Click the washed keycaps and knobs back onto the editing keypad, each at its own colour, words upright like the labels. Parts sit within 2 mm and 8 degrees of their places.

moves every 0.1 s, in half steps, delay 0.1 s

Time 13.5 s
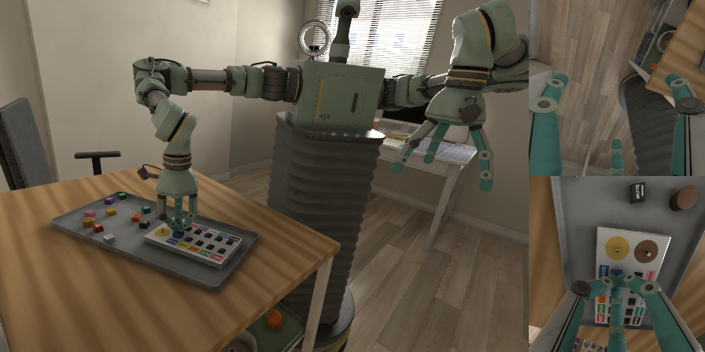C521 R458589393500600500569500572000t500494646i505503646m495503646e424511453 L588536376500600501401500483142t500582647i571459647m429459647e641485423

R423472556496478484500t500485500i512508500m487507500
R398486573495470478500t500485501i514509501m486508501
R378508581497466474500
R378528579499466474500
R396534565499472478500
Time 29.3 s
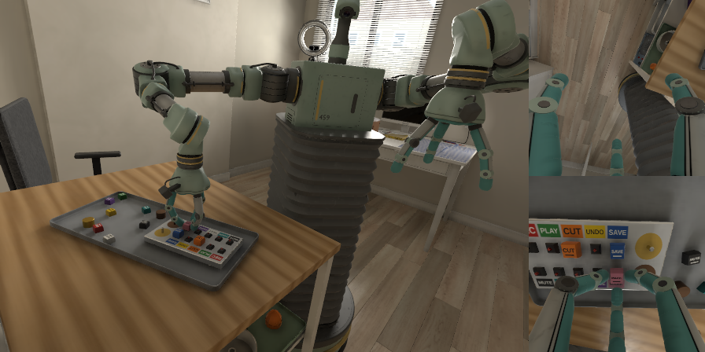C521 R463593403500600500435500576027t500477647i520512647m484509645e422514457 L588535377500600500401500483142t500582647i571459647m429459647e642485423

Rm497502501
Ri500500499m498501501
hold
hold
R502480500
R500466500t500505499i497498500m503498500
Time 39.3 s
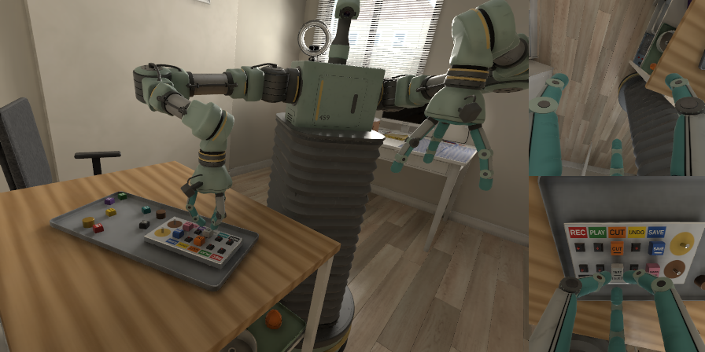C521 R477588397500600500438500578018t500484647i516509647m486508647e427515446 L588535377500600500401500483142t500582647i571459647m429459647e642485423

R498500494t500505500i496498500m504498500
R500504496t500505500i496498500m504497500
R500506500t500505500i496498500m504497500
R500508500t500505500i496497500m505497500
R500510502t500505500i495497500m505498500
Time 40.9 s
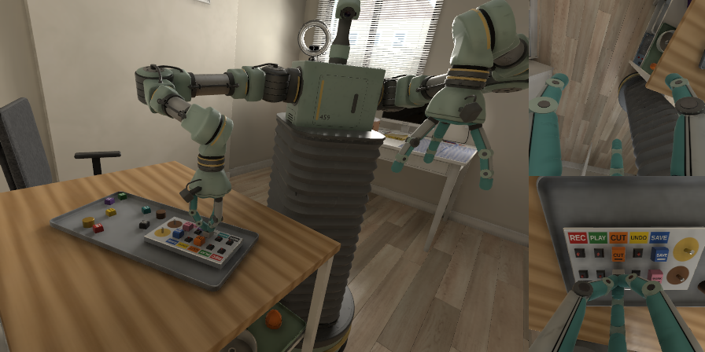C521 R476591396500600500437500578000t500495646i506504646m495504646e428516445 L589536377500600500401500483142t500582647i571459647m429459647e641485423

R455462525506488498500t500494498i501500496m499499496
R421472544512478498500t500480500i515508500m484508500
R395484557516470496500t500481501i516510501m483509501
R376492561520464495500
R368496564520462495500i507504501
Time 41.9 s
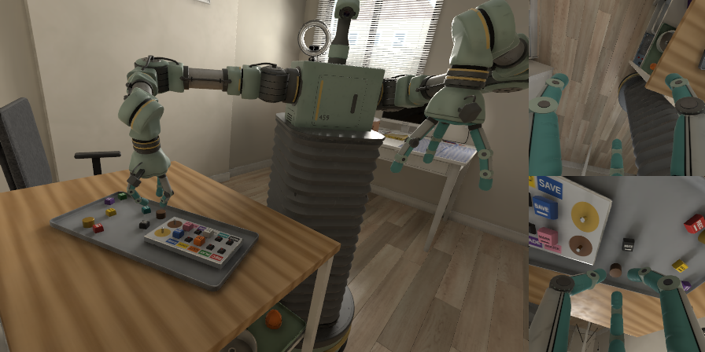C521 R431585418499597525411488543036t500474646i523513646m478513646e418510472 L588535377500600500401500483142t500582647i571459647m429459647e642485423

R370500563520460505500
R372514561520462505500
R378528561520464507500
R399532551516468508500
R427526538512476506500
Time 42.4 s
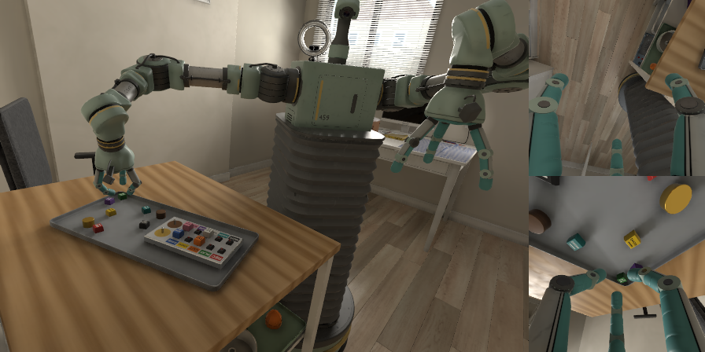C521 R402589432487592537403481514036t500474646i523513646m478513646e417509476 L588535377500600500401500483142t500582647i571459647m429459647e642485423

R459516523506486504500
R484508510
R498502504
hold
hold
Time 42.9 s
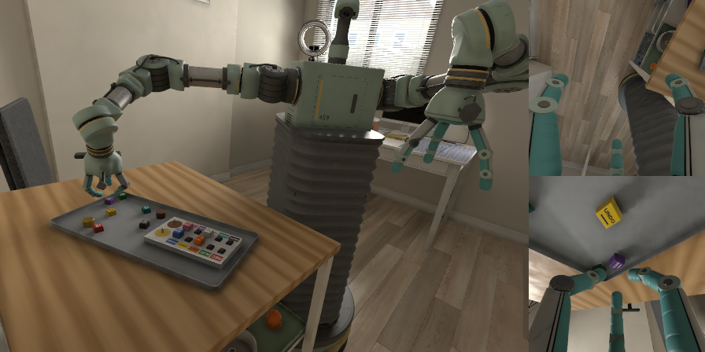C521 R394592436482590540402478505036t500474646i523513646m478513646e417509476 L588535377500600500401500483142t500582647i571459647m429459647e642485423

R502512500
R504526500
R504530500
R502522502
hold
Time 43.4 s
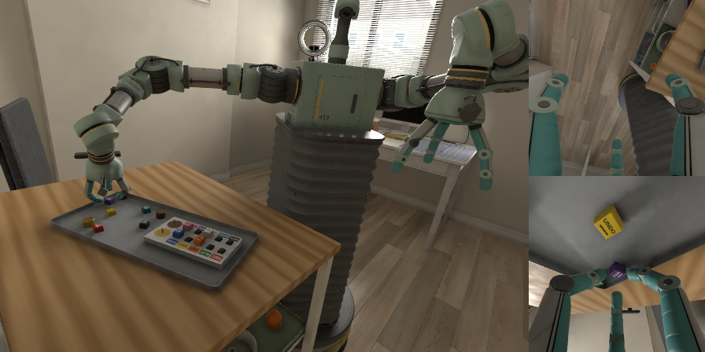C521 R394597435482590540403478505036t500474646i523513646m478513646e418510473 L588535377500600500401500483142t500582647i571459647m429459647e642485423

hold
hold
Rt500504500i497499500m503498500
R502498502t500511500i491495500m509495500
Rt500502499i497498499m503498499
Rt500502500i499499500m502499500
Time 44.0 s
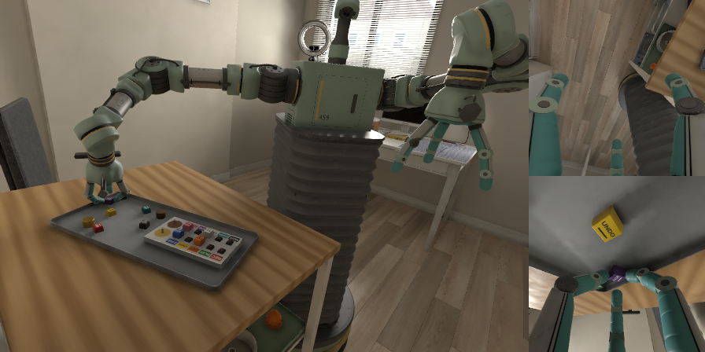C521 R394598435482590540403478505024t500480646i518510646m483510646e418510473 L588535377500600500401500483142t500582647i571459647m429459647e642485423

Rt500504500i497498500m504498500
Rt500504501i497499501m503498501
Rt500504500i497498500m503498500
Rt500502499i498498499m502499499
Rt500505497i494495496m506497496
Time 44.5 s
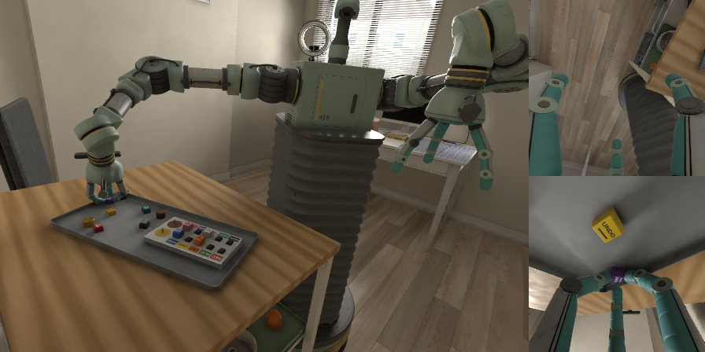C521 R394598435482590540403478505020t500482647i517510647m486508646e418510473 L588535377500600500401500483142t500582647i571459647m429459647e642485423

Rt500505497i492495496m506497496
Rt500507497i492494496m506497497
Rt500506498
Ri494493497
hold
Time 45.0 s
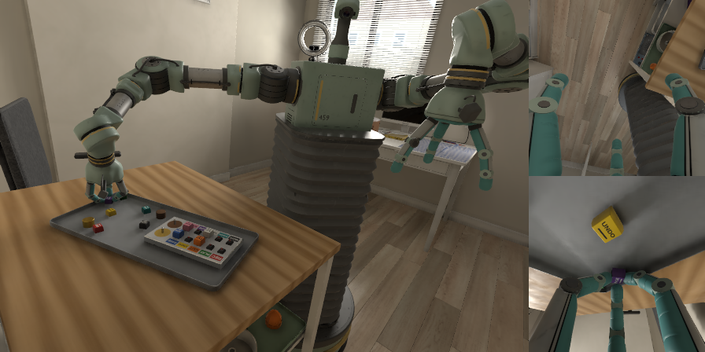C521 R394598435482590540403478505013t500484646i515511646m493504642e418510473 L588535377500600500401500483142t500582647i571459647m429459647e642485423

hold
R524472491500518500500
R549446479500540500500
R589428460500572500500
R617430447500596500500i495492496
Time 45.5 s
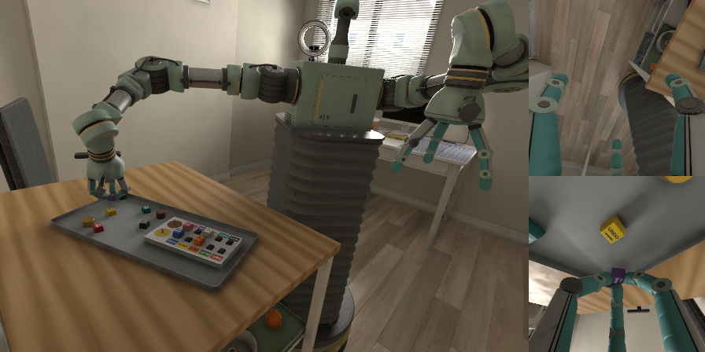C521 R402591432491590542406478525012t500484646i515511646m493504642e418510472 L588535377500600500401500483142t500582647i571459647m429459647e642485423

R634452438500612500500
R638474436502618500500
R636492438502616498500
R632496440500612498500
R627496443500608500500
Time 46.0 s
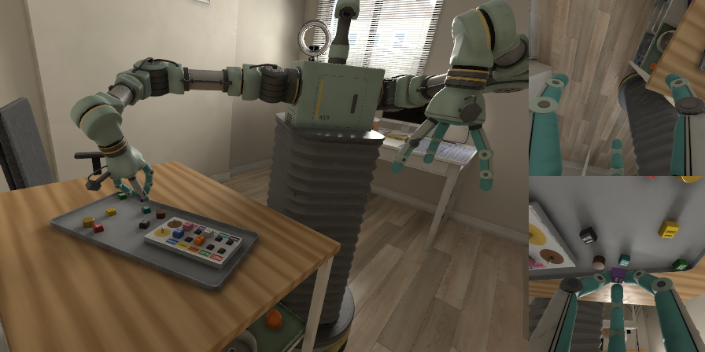C521 R432585417526590535458478588013t500484646i515510646m493504642e419512465 L588536377500600500401500483142t500582647i571459647m429459647e642485423

R623496445500604500500
R619498447500602500500
R613498449498598500500
R607498451498592498500
R595502457498582498500
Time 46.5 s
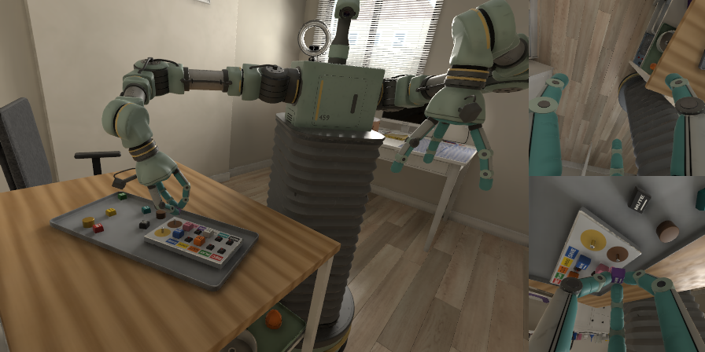C521 R459585404543590507531478592013t500484646i515510646m493504642e419512466 L588535377500600500401500483142t500582647i571459647m429459647e642485423

R579508466498568498500t500506497i495492497
R553512479500546498500
R526510489
hold
hold
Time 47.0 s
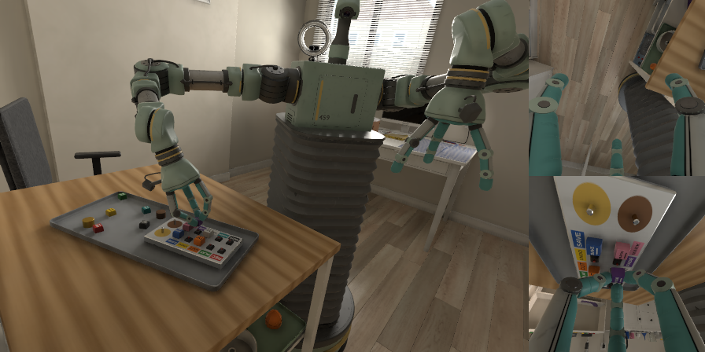C521 R470587398544590493559477578013t500484646i516509646m493504642e419512465 L588535377500600500401500483142t500582647i571459647m429459647e642485423

hold
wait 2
R504498504500508502500
R504502504500516502500t500504498i496493497m498501501
R504508504i496494498m498501502
R502514502498508500500t500504499i497495498m497501502
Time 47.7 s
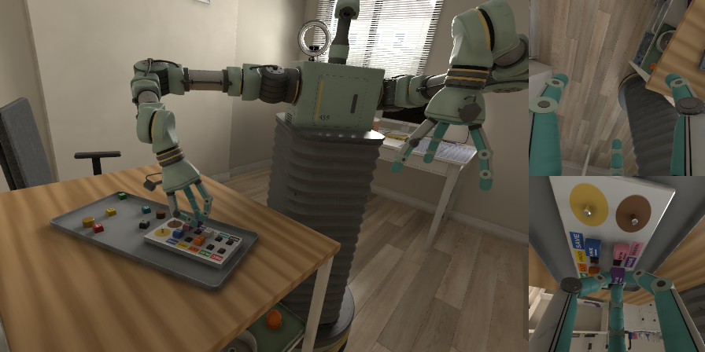C521 R470588398543590491563478574014t500483646i516509646m493505643e419512466 L588535377500600500401500483142t500582647i571459647m429459647e642485423

R502516502t500504499m498501501
R502514502
R502510502t500503498i496496498
R502508502t500502499i497497499
Rt500501500i499499500
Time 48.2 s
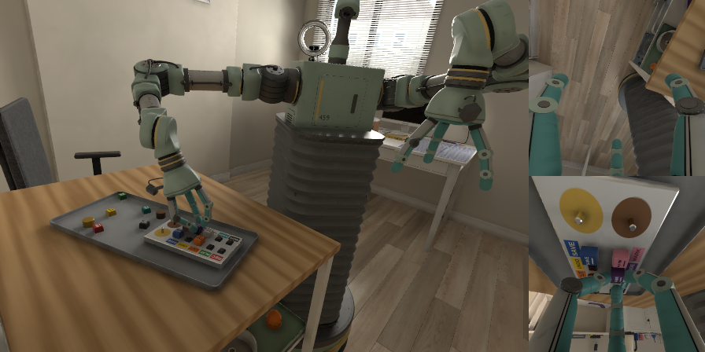C521 R470592398543590489565478573016t500483646i517509647m490506644e419513466 L588535377500600500401500483142t500582647i571459647m429459647e642485423

R500502502t500499500i501500500
Rt500498500i502501500m498501500
Rt500496500i503501500m497502500
R502498502t500495500i504502500m496503500
Rt500496500i504502500m493504502
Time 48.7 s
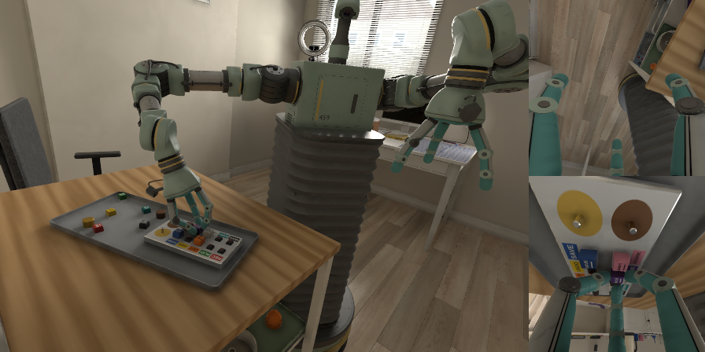C521 R470593398543590489565478573021t500480647i519511647m488507644e419513465 L588535377500600500401500483142t500582647i571459647m429459647e642485423

Ri501501500m493504502
hold
Rm497502501
Rm498501501
hold
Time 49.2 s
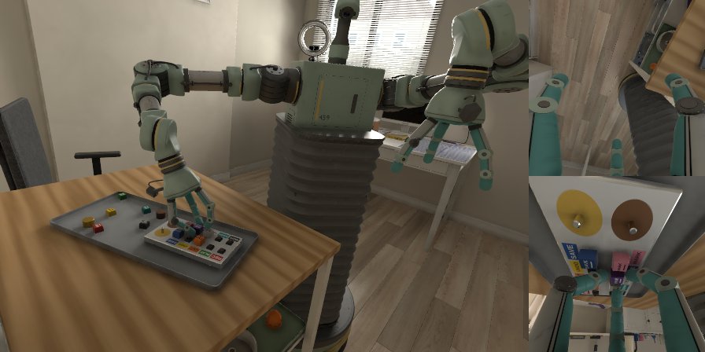C521 R470593398543590489565478573031t500477647i521512647m480512647e419513465 L588535377500600500401500483142t500582647i571459647m429459647e642485423

hold
R502480502502500506500
R502464502504500512500t500504500i496498500m504498500
R504462502507500526500t500505500i495497500m504497500
R504474504509500538500t500505500i495497500m504497500
R504488502511500548500t500505500i495497500m505497500e517510444
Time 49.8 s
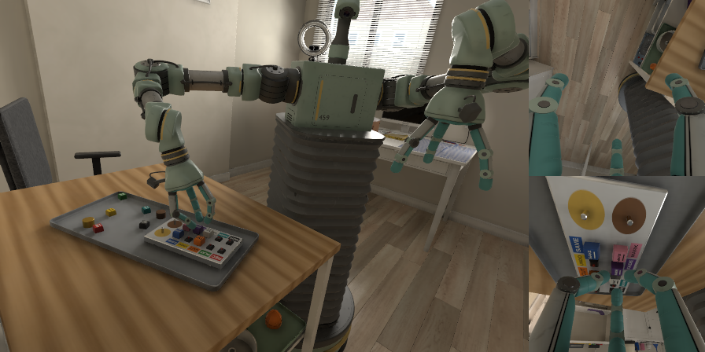C521 R470588399530595493567484573022t500481647i517509647m484509647e420513463 L588535377500600500401500483142t500582647i571459647m429459647e642485423

R502496502511500548500t500505500i495497500m505497500
R502502500509500544500t500505500i495497500m505497500
R502508502507500534500t500505500i495497500m505497500
R502508502505500522500t500505500i495497500m505497500
R502508504t500505500i495497500m505497500
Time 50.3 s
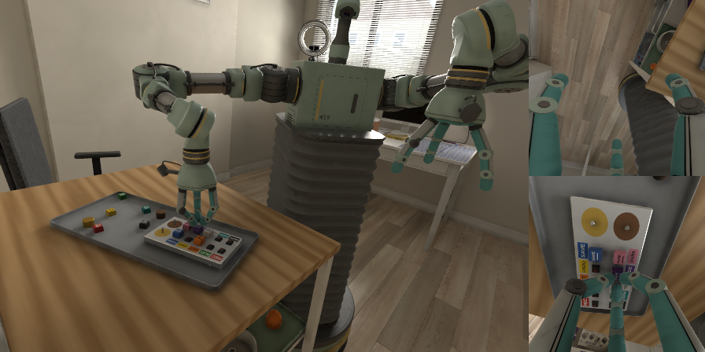C521 R469589398501600499569500572006t500489647i510505647m491505647e424515452 L588536377500600500401500483142t500582647i571459647m429459647e642485423

R500510504t500505500i494497500m505497500
R502516504t500505500i495497499m504498499
R502522502t500504498i494497497m506497497
R502530502t500507496i491495495m509495495
R500532502t500512494i485492491m515492491
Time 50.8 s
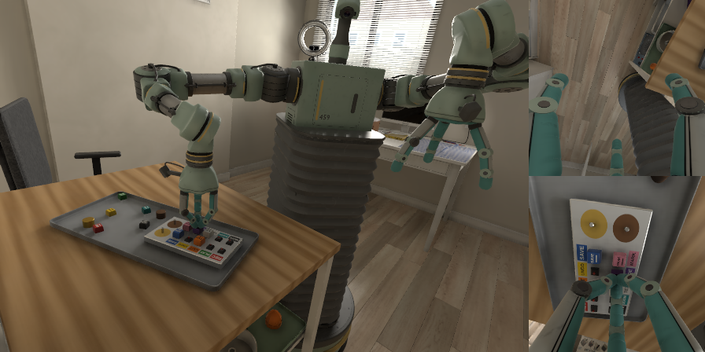C521 R469590399500600499570501572000t500492647i506503647m494503647e425516451 L589535378500600500401500483142t500582647i571459647m429459647e642485423

R500530502t500515492i481490488m519490488
hold
hold
hold
R498504504t500518489i477487483m523486483
R494480506502502500500t500524484i470483475m529483475
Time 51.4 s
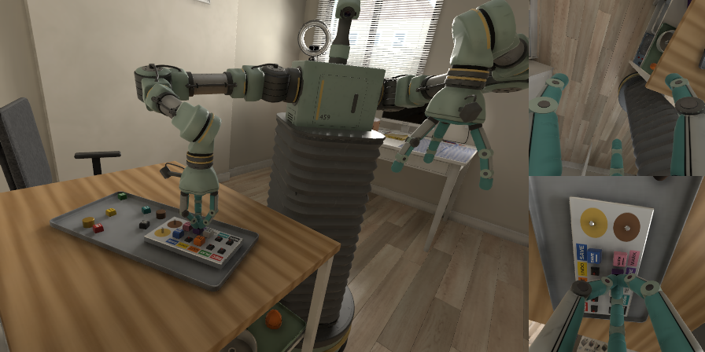C521 R469591398500600499570501572000t500494646i506503646m495503646e425516451 L589535378500600500401500483142t500582647i571459647m429459647e641485423

R478468517502516498500t500515489i479488483m521488483
R457462529498534494500t500498497i498499495m502499495
R423474552496560492500t500486500i511507500m489507500
R396484569494582490500t500486501i512508501m487508501
R374492577492598490500i511507502
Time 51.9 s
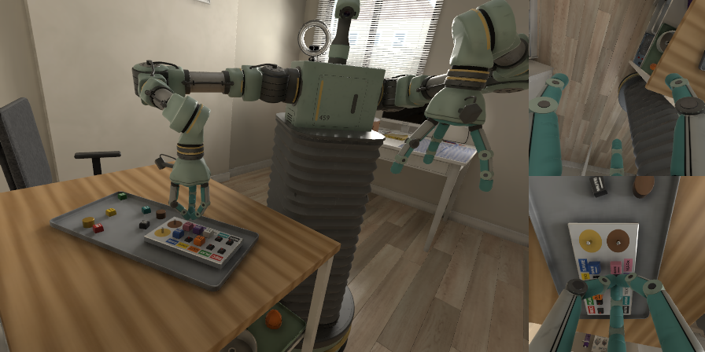C521 R460586404503600498585499553009t500486645i510505645m490506645e419511466 L588535377500600500401500483142t500582647i571459647m429459647e642485423

R368496580490602490500t500496501e476462641
R366498582490604492500e488468640
R368496582488604494500e498478636
R368496586488604496500e507480624
R368498588486602498500e513490614
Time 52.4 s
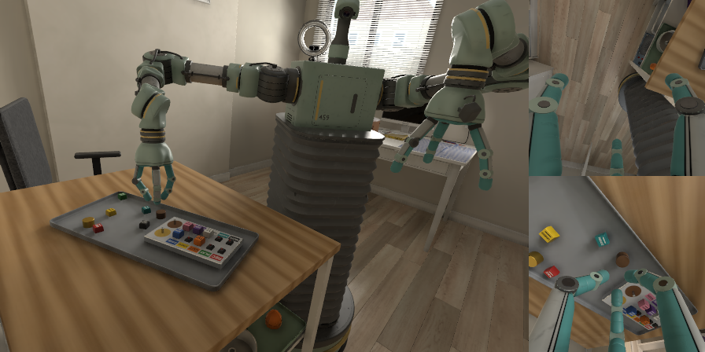C521 R430586421504599487597493476027t500479647i518511646m482511647e417504498 L588535377500600500401500483142t500582647i571459647m429459647e642485423

R370514587486602500500e517502602
R376528581488598502500e514516578
R398536571490582502500
R423526552492560504500
R457518531496534504500
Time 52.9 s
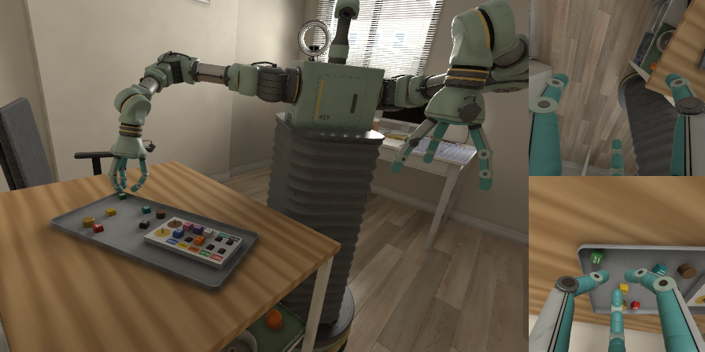C521 R403590439491597479557488419027t500479647i518511646m482511647e420506516 L588535377500600500401500483142t500582647i571459647m429459647e642485423

R482508512
R498502504500504502500
hold
R502498502500500500500
R502496502
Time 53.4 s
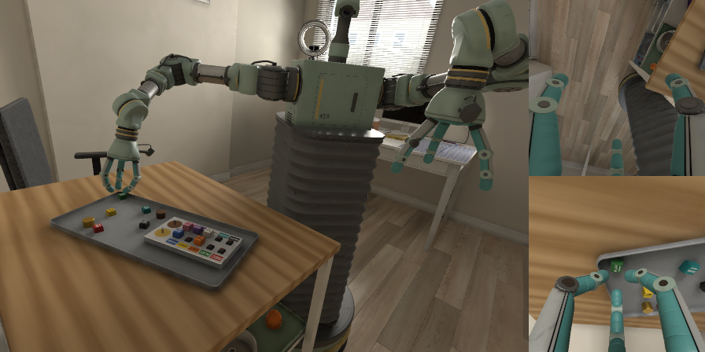C521 R399593441487597480548488413027t500479647i518511646m482511647e420507517 L588535377500600500401500483142t500582647i571459647m429459647e642485423

hold
R502498502
R502510502
R500524502
R500526502
R500522504
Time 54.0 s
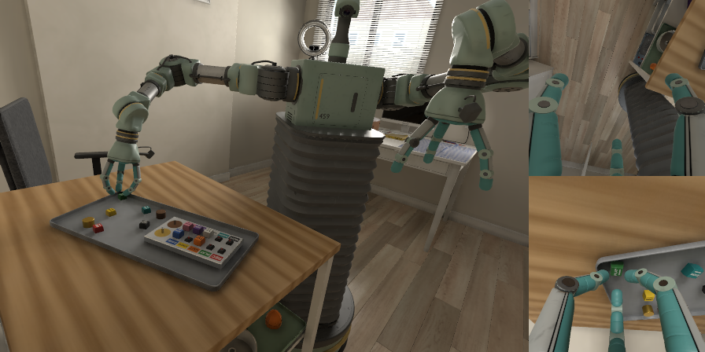C521 R398596441487597480548488413027t500479647i518511646m482511647e420508515 L588535377500600500401500483142t500582647i571459647m429459647e642485423

hold
R502502502
hold
Rt500505500i497498500m504498500
R502498502i496498500m504497500
Rt500505500i496498500m504497500
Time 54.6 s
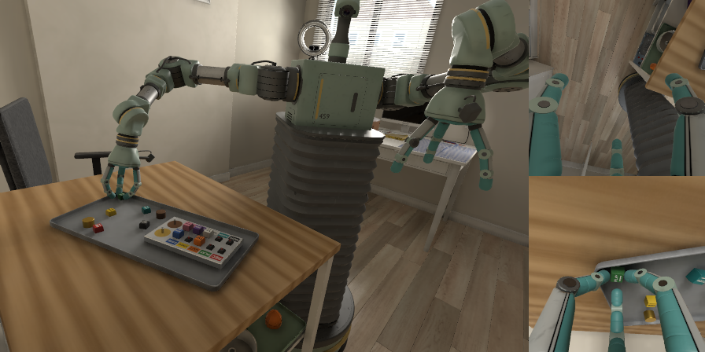C521 R399598441487597480548488413022t500482647i517510647m484509647e420508515 L588535377500600500401500483142t500582647i571459647m429459647e642485423

Rt500502499i498498499m502499499
Rt500504498i495496497m504498497
hold
Rt500505498i494495497m504498498
Ri495495498
